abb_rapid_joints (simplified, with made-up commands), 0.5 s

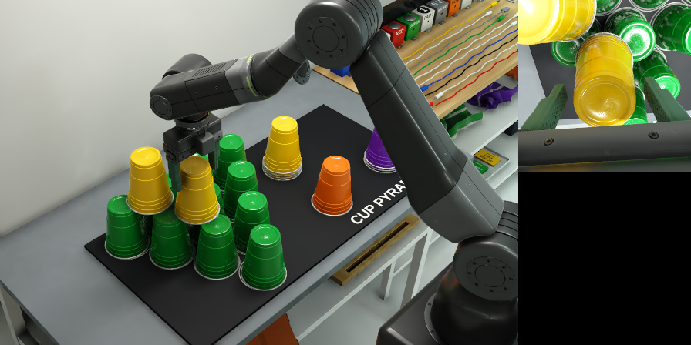R joints -19 50 69 0 61 19, 638 129 225, 0 0 -100, 0 -100 0, 86. Torso joints 533. Base. Camera -198 806 1143, 53 -55 -65, -70 -71 2
MoveAbsJ [-18.9,49.9,69.1,-0.2,61.1,18.9], v10, fine, tool0;
g_MoveTo 86.4;
Set_torso [533.0];
Set_base [0.0,0.0,0.0];

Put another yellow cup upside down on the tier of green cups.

MoveAbsJ [-18.8,48.0,68.3,-0.2,63.8,18.8], v40, fine, tool0;
g_MoveTo 86.2;
